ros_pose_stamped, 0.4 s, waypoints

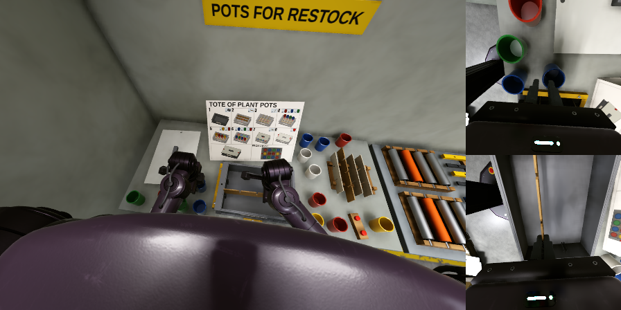R 325 -99 124, 0 -6 -100, 100 0 0, 2. L 331 190 98, 0 0 -100, 100 -1 0, 18. Base. Camera 120 9 753, 50 7 -86, 13 -99 0
right_pose: {position: {x: 0.3254, y: -0.0995, z: 0.1245}, orientation: {x: 0.708, y: 0.706, z: -0.024, w: 0.022}}
right_gripper: {position: 0.0017}
left_pose: {position: {x: 0.3312, y: 0.1899, z: 0.0978}, orientation: {x: 0.709, y: 0.705, z: 0.001, w: 0.002}}
left_gripper: {position: 0.0182}
base: {forward: 0.0000, left: 0.0000, turn_left: 0.000}

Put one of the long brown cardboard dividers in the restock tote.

right_pose: {position: {x: 0.3251, y: -0.0980, z: 0.1072}, orientation: {x: 0.708, y: 0.706, z: -0.006, w: 0.007}}
right_gripper: {position: 0.0000}
left_pose: {position: {x: 0.3306, y: 0.1899, z: 0.0980}, orientation: {x: 0.709, y: 0.705, z: 0.001, w: 0.002}}
